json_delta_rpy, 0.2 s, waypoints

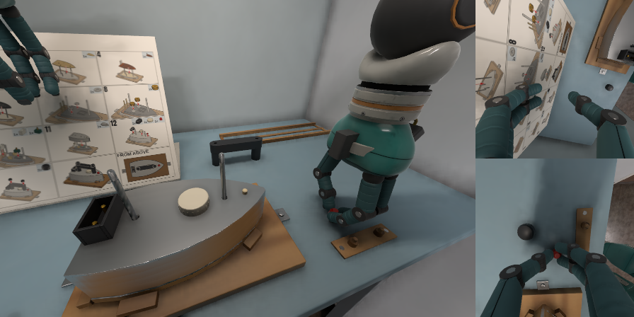R 347 -190 25, 0 0 -100, -98 -18 0, 2, tips 0 -10 145, 12 8 146, -12 10 146. L 476 242 192, 0 0 -100, -93 -36 -1, 40, tips 0 30 146, 12 -27 146, -12 -28 147. Base. Head -8 32. Camera 197 -13 225, 84 -12 -53, -14 -99 0

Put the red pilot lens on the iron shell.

{"right": {"position": {"x": 0.1, "y": 19.6, "z": 24.2}, "rotation": {"roll": 0.1, "pitch": 0.2, "yaw": 1.8}, "grip": 0.00, "thumb": {"thumb_x": 0.0, "thumb_y": 8.9, "thumb_z": -3.8}, "index": {"index_x": 0.0, "index_y": -6.0, "index_z": -3.0}, "middle": {"middle_x": 0.0, "middle_y": -7.5, "middle_z": -2.8}}, "left": {"position": {"x": -0.1, "y": 0.1, "z": -0.1}, "thumb": {"thumb_x": 0.0, "thumb_y": 0.4, "thumb_z": -0.1}, "index": {"index_x": 0.0, "index_y": -0.2, "index_z": 0.0}, "middle": {"middle_x": 0.0, "middle_y": -0.2, "middle_z": 0.0}}, "head": {"pan": -0.1, "tilt": -0.1}}
